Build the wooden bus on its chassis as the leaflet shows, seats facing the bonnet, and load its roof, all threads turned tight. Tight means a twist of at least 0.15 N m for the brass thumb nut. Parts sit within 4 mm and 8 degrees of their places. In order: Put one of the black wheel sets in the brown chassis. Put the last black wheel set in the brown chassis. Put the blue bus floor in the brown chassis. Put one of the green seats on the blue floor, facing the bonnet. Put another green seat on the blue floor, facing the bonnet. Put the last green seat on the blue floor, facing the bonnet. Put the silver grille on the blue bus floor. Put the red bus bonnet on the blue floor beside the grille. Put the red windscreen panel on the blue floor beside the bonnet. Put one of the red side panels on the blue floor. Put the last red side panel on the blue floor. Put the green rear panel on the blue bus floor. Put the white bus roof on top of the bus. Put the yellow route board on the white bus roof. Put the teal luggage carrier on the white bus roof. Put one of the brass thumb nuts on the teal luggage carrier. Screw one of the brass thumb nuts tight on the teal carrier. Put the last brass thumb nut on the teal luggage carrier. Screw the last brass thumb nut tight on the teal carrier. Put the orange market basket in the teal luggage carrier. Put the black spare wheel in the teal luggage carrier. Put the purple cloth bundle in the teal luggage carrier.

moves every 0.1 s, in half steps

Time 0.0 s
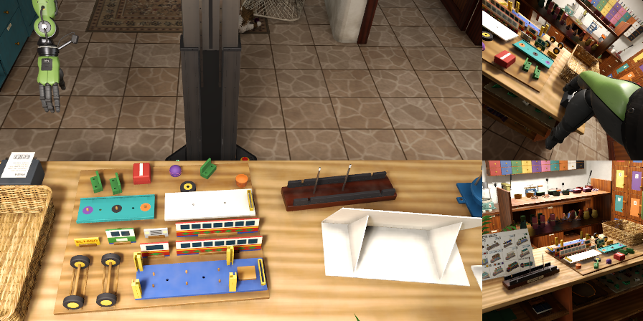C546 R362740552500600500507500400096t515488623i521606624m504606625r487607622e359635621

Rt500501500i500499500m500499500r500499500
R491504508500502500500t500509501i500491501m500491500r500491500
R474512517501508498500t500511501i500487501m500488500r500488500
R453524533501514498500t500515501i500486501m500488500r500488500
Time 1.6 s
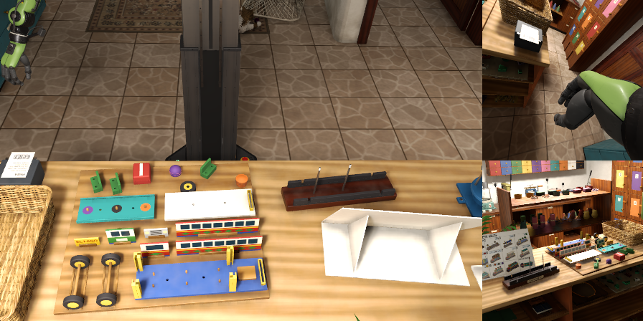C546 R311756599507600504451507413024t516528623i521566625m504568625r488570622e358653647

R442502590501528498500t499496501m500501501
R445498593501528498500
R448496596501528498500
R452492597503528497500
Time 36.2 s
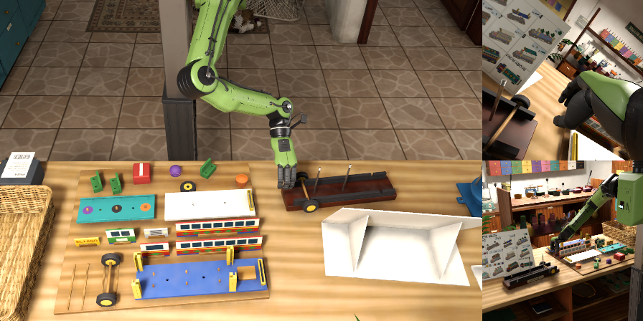C546 R548760482503597476511476403029t515525625i521569625m504569625r488570622e482682504

R447508408487512499500
R455502402486508498500
R466498396487504499500
R479494394490500496500
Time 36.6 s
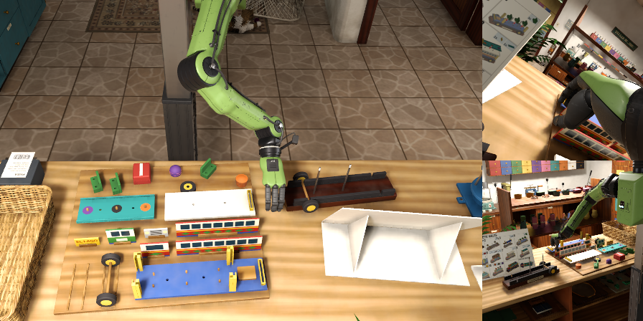C546 R540761460503594467506467406029t515525625i521569625m504569625r488570622e483672499

R489492392494496495500
R492490391497494495500
R493486393500492494500
R486488400507490492500
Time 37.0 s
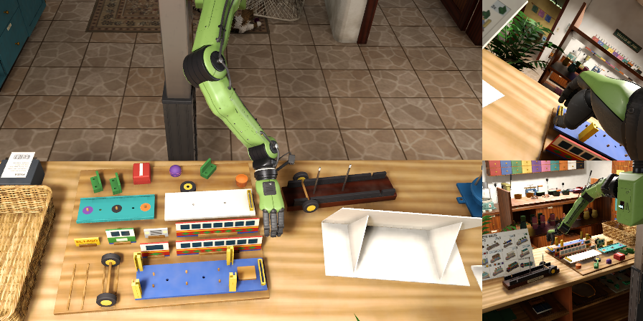C546 R538759437509594467510466406029t515525625i521569625m504569625r488570622e487667496

R480492411511490491500
R467494423515488495500
R456492435515486498500
R445486444518484500500
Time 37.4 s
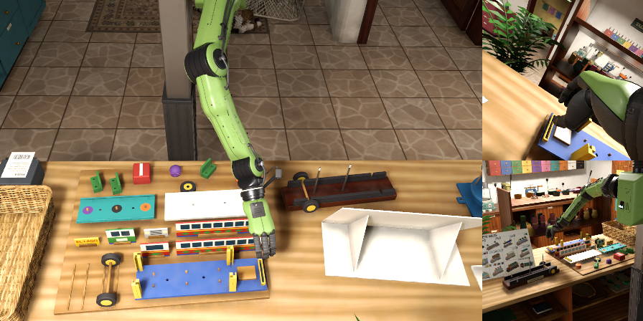C546 R531758422515597479517477404029t515525625i521569625m504569625r488570622e488664496

R435480453520484504500
R423480464520486504500
R412484476519490503500
R398488485517494505500
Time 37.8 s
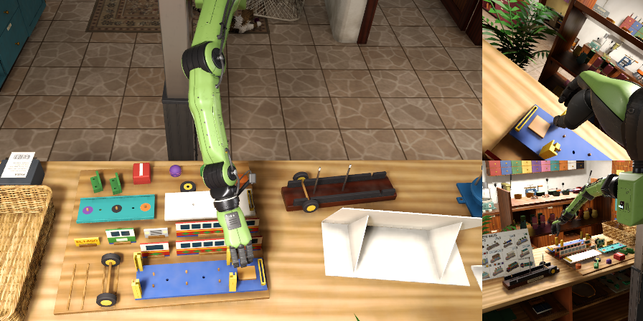C546 R516754415514599493526490404029t515525625i521569625m504569625r488570622e486663496

R392492496514496505500
R390496504513500503500
R389500512511502502500
R389498517510502504500
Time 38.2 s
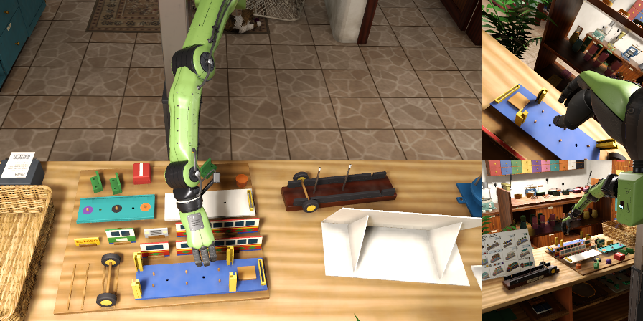C546 R490753416511599504527501404029t515525625i521569625m504569625r488570622e480667498

R391498521510504504500
R393494525510506504500
R393492528509508502500
R394488532509508502500
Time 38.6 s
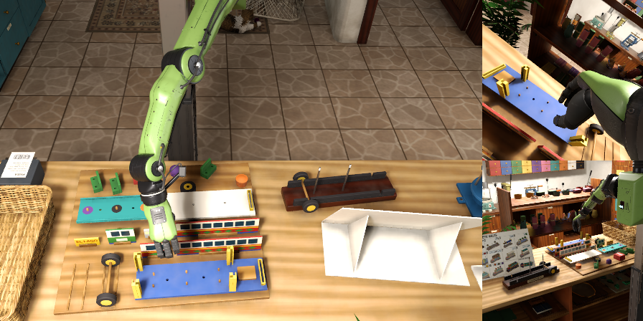C546 R469752420509599510524508403029t515525625i521569625m504569625r488570622e473671502

R399488536509508502500
R416488532509508502500
R439490527506506502500
R468494515504504501500
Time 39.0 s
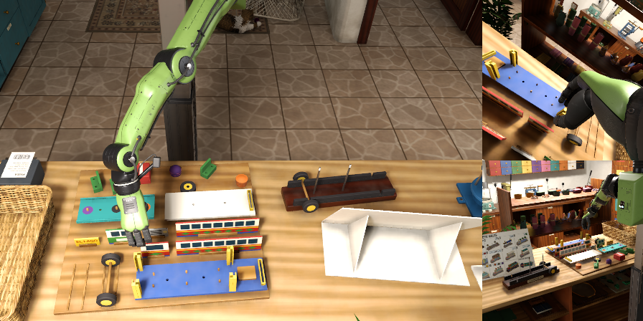C546 R452750427509599515518513403029t515525625i521569625m504569625r488570622e467673505

hold
hold
hold
hold
hold
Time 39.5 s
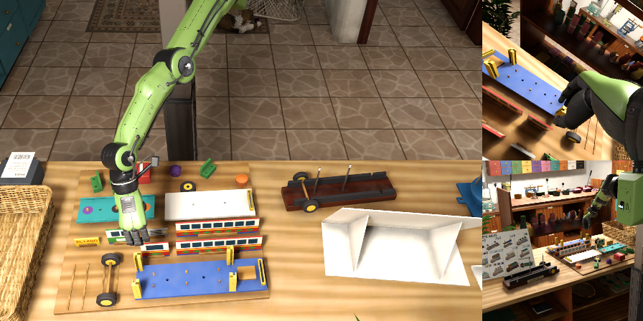C546 R450750428508598516517514403029t515525625i521569625m504569625r488570622e466673505

B497500500
B485500500
B469500500
B456500501
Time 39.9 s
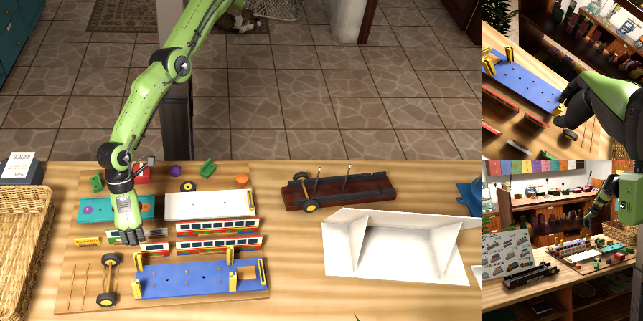C546 R445750428508598516517514402029t515525625i521569625m504569625r488570622e460673505

B450500501
R490500502 B452500501
B461500501
B476500501
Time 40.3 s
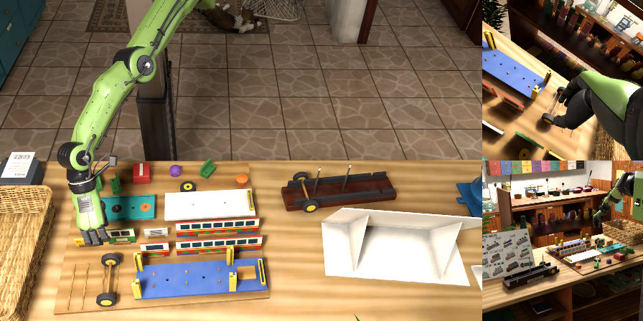C546 R423750427509598516517514403029t515525625i521569625m504569625r488570622e441673505

hold
hold
hold
hold
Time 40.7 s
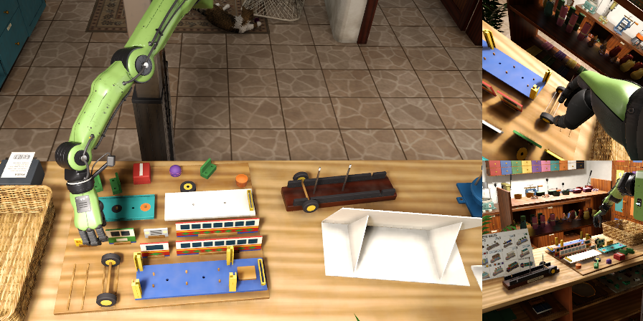C546 R424750427508598516518514403029t515525625i521569625m504569625r488570622e439673504

hold
hold
hold
hold
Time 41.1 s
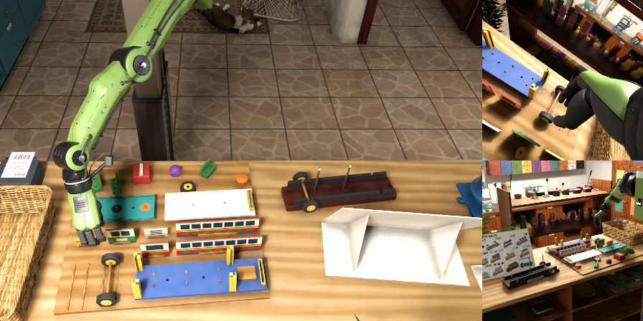C546 R422750427509598516517514403029t515525625i521569625m504569625r488570622e439673504

hold
R499508502e500510500
R497524500e500524500
R500540500e500538500
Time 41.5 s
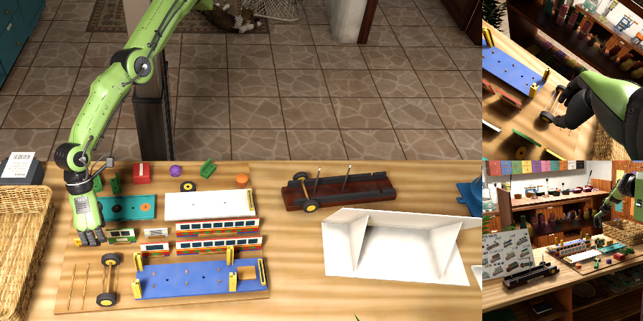C546 R422751427508598516517514403029t515525625i521569625m504569625r488570622e439676505

R501544498e500544500
R501540498e500542500
R500526500e500528500
hold
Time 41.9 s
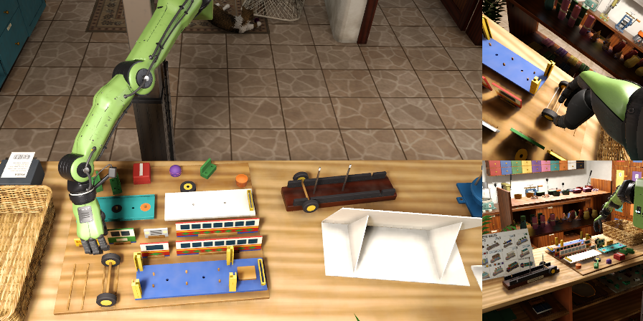C546 R422760427508598516517514403029t515525625i521569625m504569625r488570622e439684504

hold
hold
hold
hold
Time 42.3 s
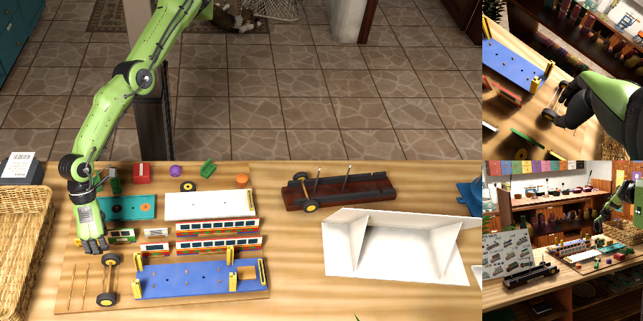C546 R422760427508598516517514403029t515525625i521569625m504569625r488570622e439684504

R501516498497502503500
R503532497493504508500
R504548495488506511500
R504556495485506511500
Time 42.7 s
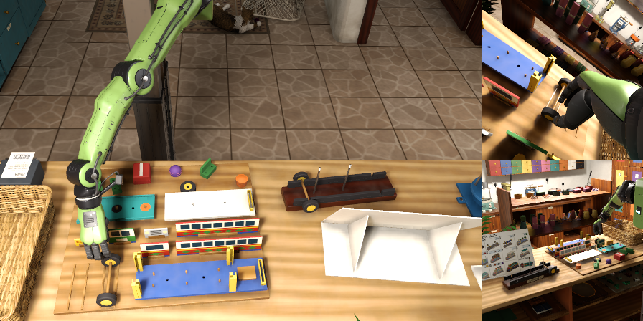C546 R423766426504599511514510402029t515525625i521569625m504569625r488570622e438684505

R504554498485506508500
R502546501486504507500
R503536503489504504500
R500526503493502502500
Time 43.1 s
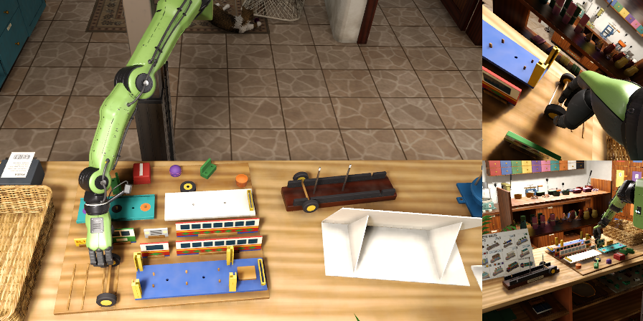C546 R423777426500600501510501401029t515525625i521569625m504569625r488570622e438689507

R500514503
R500504500499500502500
hold
Rt500506500i500496500m500495500r500496500
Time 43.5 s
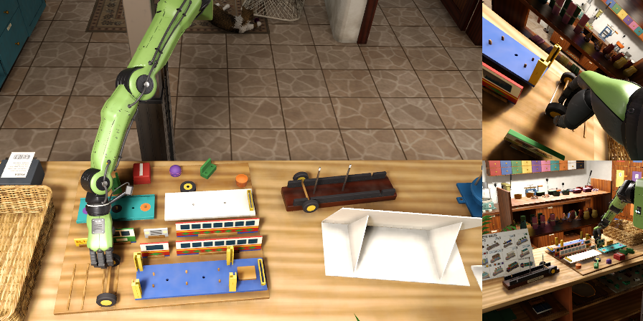C546 R423778426499600499510500401029t515525625i521569625m504569625r488570622e439691508

Rt500507500i500495500r500495500
Rt500507500i500495500m500494500r500495500
Rt500506500i500495500m500494500r500495500
Rt500506500i500495500m500494500r500495500
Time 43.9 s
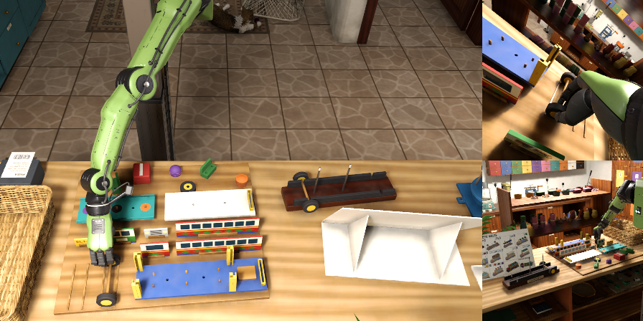C546 R423778426499600499510500401015t515533625i521563625m504562626r488563622e439691508

Rt500506500i500495500m500497500r500495500
Rt500502499i500499500m500498499r500494500
Rt501510497i500496499m500496498r500494500
Rt502517494i500492497m500494497
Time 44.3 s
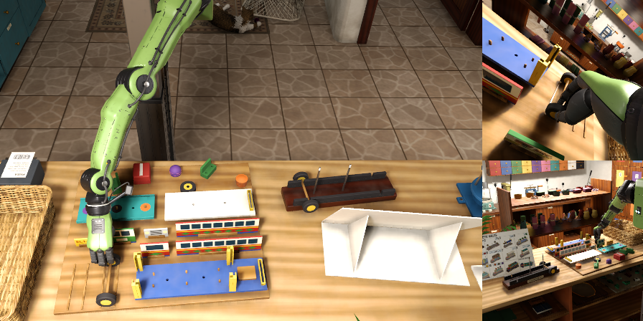C546 R423778426499600499510500401012t515534625i521561626m504561626r487556622e439691508

Rt502522492i499489496m500493497
hold
Rt502521492i499489496m501492497
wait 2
R500496500
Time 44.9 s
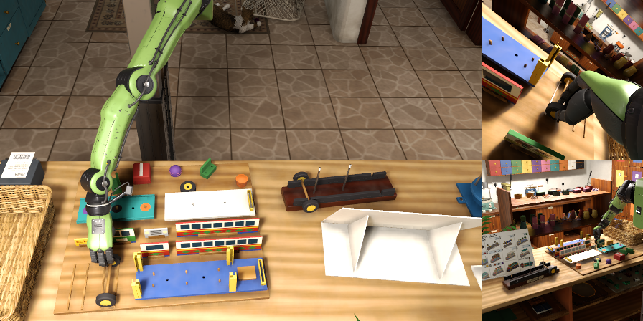C546 R423778426499600499510500401011t515535625i521561625m504561626r488555622e439691508

R500482500e500484500
R500464500e500466500
R500450503e498452499
R500444503e497444497
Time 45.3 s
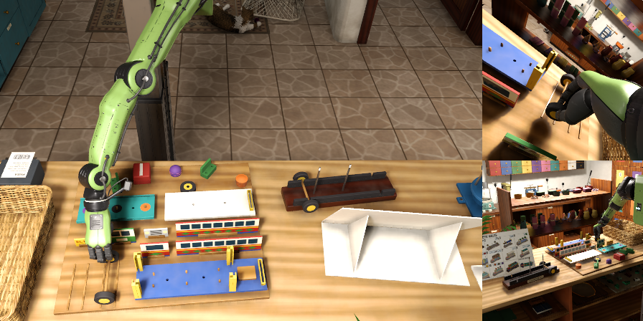C546 R423773426499600500510500401011t515536624i521561625m504561626r488555622e439685508

R500444503e497446497
R502450501e498452499
R502458504e502460501
R502472504e503472505
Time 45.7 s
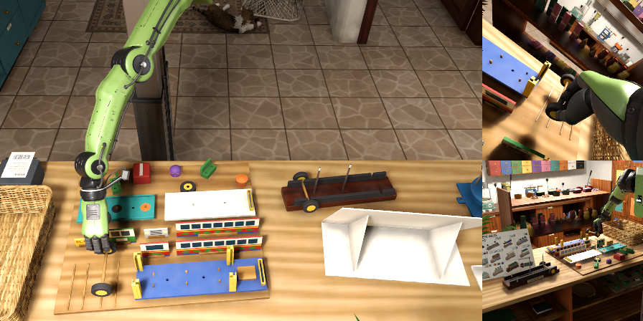C546 R423761426499600500510500401011t515536624i521561625m504561626r488555622e439674507

R500488503
hold
hold
hold
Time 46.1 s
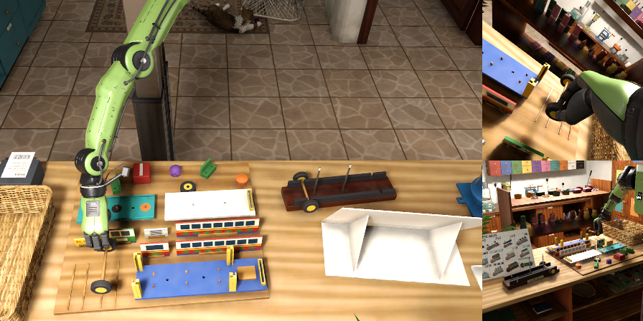C546 R423760426499600500510500401011t515536624i521561625m504561626r488555622e439673508

hold
R511480488
R522462474500496500500
R540446461500492500500
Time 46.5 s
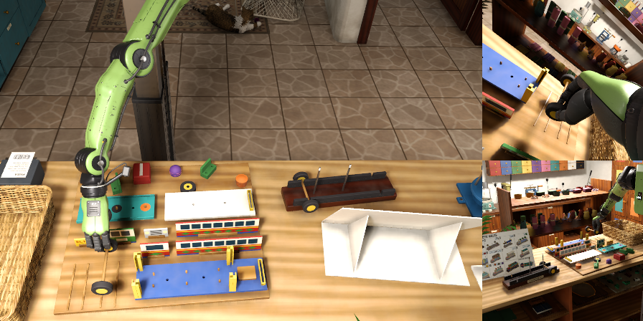C546 R425757424499600500511500401011t515536624i521561625m504561626r488555622e439670506

R558440455500492500500
R580450461502490501500
R596470472503486500500t502519493i500487496m500491496
R604486485501486498500
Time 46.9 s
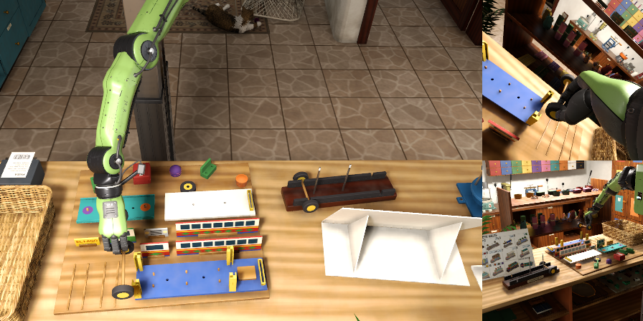C546 R441747416499600501519501402011t515536624i521561626m504561626r488555622e445660500

R607496490498486499500
R609502497497488497500
R609506503495488496500
R609506506493488496500
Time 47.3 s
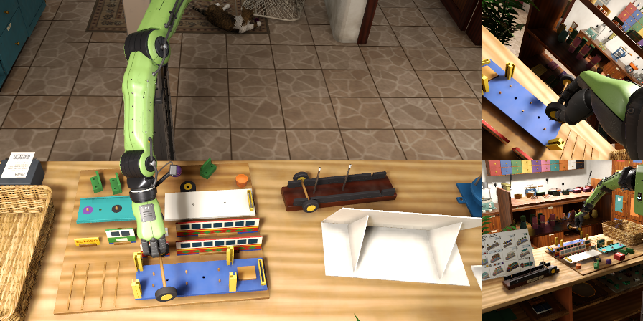C546 R464747415500600500528500404011t515536624i522561626m504561626r488555622e453655496

R609504506490490496500
R611500507488490495500
R608498510487492497500
R609494513486492495500
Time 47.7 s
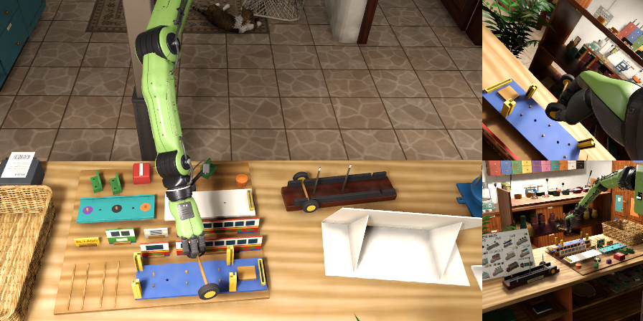C546 R487747416503600491535491407011t515536624i522561626m504561626r488555622e460652494

R609494518483494495500
R605494529481496494500
R599496542481500494500
R590502555484502491500
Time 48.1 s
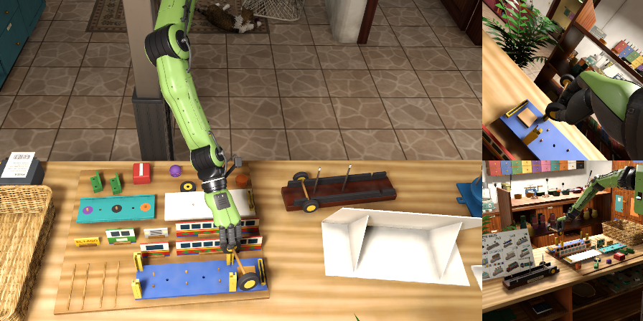C546 R510746422507597479537478410011t515536624i522561626m504561626r488555622e466651493

R581510568487506491500
R567518578489510491500
R560524587494512495500
R553524592498516496500
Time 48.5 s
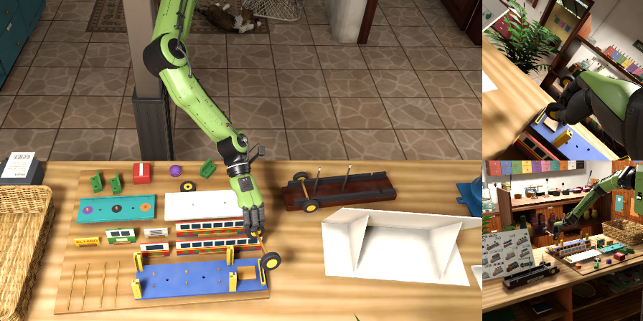C546 R524750438511595471529469410011t515536624i522561626m504561626r488555622e462661496

R549520596501520496500
R549514599504522498500
R548506600506524502500
R546496599507526504500
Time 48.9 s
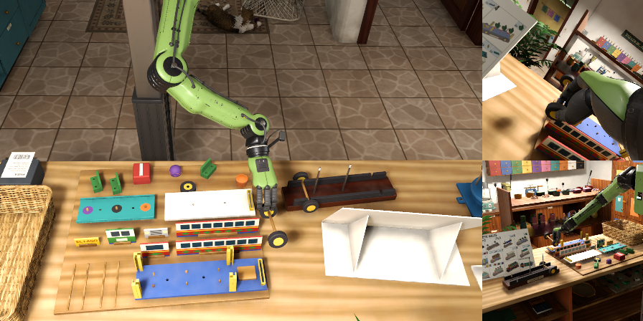C546 R535753459507596472514471405011t515536624i522561626m504561626r488555622e463678504

R546486599510528504500
R546478596513526503500
R547472595514520505500
R550468592517514505500t501518494i499487495m500490496
